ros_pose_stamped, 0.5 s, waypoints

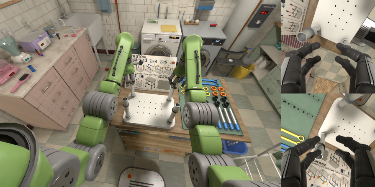R 613 -148 287, -1 -1 -100, -51 86 0, 34, tips 19 -25 146, 18 25 147, -18 25 147, -18 -25 147. L 602 151 284, 0 0 -100, -92 -40 0, 35, tips 18 26 147, 18 -25 147, -18 -25 147, -18 25 147. Base. Head 8 52. Camera 110 10 808, 61 8 -79, 14 -99 0
right_pose: {position: {x: 0.6134, y: -0.1477, z: 0.2867}, orientation: {x: 0.265, y: -0.964, z: 0.002, w: 0.004}}
right_gripper: {position: 0.0343}
right_thumb: {thumb_x: 0.0186, thumb_y: -0.0250, thumb_z: 0.1465}
right_index: {index_x: 0.0184, index_y: 0.0253, index_z: 0.1469}
right_middle: {middle_x: -0.0184, middle_y: 0.0252, middle_z: 0.1466}
right_ring: {ring_x: -0.0184, ring_y: -0.0252, ring_z: 0.1468}
left_pose: {position: {x: 0.6024, y: 0.1515, z: 0.2841}, orientation: {x: 0.836, y: -0.548, z: 0.002, w: 0.001}}
left_gripper: {position: 0.0349}
left_thumb: {thumb_x: 0.0181, thumb_y: 0.0255, thumb_z: 0.1469}
left_index: {index_x: 0.0184, index_y: -0.0254, index_z: 0.1466}
left_middle: {middle_x: -0.0184, middle_y: -0.0252, middle_z: 0.1468}
left_ring: {ring_x: -0.0184, ring_y: 0.0253, ring_z: 0.1468}
base: {forward: 0.0000, left: 0.0000, turn_left: 0.000}
head: {pan: 0.137, tilt: 0.908}

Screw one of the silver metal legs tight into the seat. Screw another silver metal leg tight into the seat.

right_pose: {position: {x: 0.5975, y: -0.1478, z: 0.2795}, orientation: {x: 0.656, y: -0.755, z: 0.002, w: 0.003}}
right_gripper: {position: 0.0348}
right_thumb: {thumb_x: 0.0178, thumb_y: -0.0254, thumb_z: 0.1465}
right_index: {index_x: 0.0184, index_y: 0.0256, index_z: 0.1463}
right_middle: {middle_x: -0.0184, middle_y: 0.0259, middle_z: 0.1466}
right_ring: {ring_x: -0.0184, ring_y: -0.0253, ring_z: 0.1465}
left_pose: {position: {x: 0.5911, y: 0.1515, z: 0.2773}, orientation: {x: 0.961, y: -0.276, z: -0.001, w: 0.002}}
left_gripper: {position: 0.0345}
left_index: {index_x: 0.0184, index_y: -0.0251, index_z: 0.1470}
left_ring: {ring_x: -0.0184, ring_y: 0.0253, ring_z: 0.1469}
base: {forward: 0.0001, left: 0.0000, turn_left: 0.000}
